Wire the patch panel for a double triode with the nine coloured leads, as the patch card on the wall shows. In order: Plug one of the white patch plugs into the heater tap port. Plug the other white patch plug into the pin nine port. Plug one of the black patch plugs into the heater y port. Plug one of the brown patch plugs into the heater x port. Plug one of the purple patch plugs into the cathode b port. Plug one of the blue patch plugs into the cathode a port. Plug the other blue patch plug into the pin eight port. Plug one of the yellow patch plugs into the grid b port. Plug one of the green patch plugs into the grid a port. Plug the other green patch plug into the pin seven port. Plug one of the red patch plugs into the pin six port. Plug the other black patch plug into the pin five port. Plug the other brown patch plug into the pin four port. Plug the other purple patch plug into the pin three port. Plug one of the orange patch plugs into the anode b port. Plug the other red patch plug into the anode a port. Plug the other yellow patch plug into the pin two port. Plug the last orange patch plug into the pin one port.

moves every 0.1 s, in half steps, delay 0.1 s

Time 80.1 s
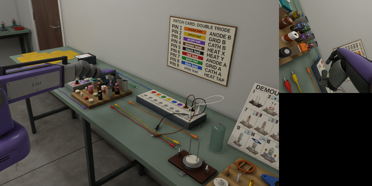C526 R461644572554584501549467581007t517529604i518567605m506536587r491532579l482532570e416606523

R389502534517514532500
R387504535515516530500
R389504536513516528500
R387506537513516528500
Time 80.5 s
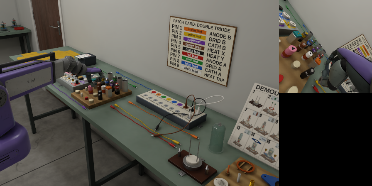C526 R437645579536593507563470571007t517529604i518567605m506536587r491532579l482532570e400603528

R389508540511516528500
R389510540509514526500
R391510540507514524500
R389514542508514522500
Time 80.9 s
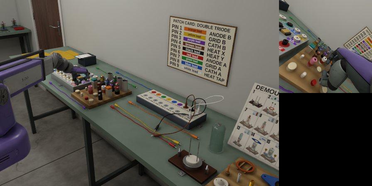C526 R414648588519598511576478562007t517529604i518567605m506536587r491532579l482532570e385601536

R391516542506514520500
R391518544504512518500
R391518544504512516500
R391520546502510514500
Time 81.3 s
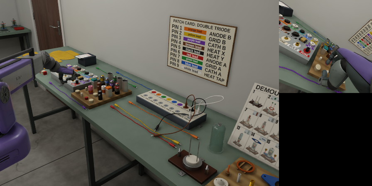C526 R391651597508599514584486553007t517529604i518567605m506536587r491532579l482532570e369602545

R393524548500508512500
R395528550500506510500
R401528550500504508500
R419526542500502506500
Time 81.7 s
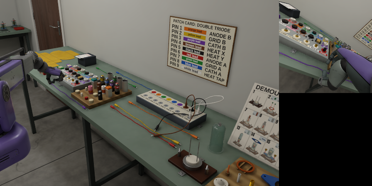C526 R369657607501599514587492548007t517529604i518567605m506536587r491532579l482532570e352605557

R441522533
R470512517500500502500
R490502506
R500498498500500502500
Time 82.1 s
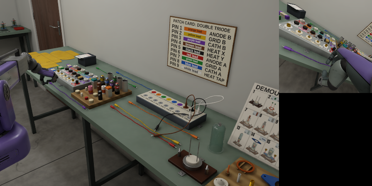C526 R358661612499599513588494547007t517529604i518567605m506536587r491532579l482532570e341609565

R502498498
hold
B503503500
B511513500
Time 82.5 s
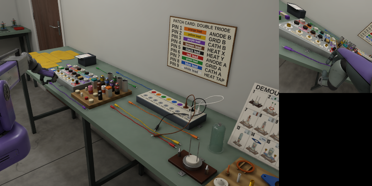C526 R358661613499599513588495547007t517529604i518567605m506536587r491532579l482532570e341609565

B521525500
B528534500
B531537500
B530535500
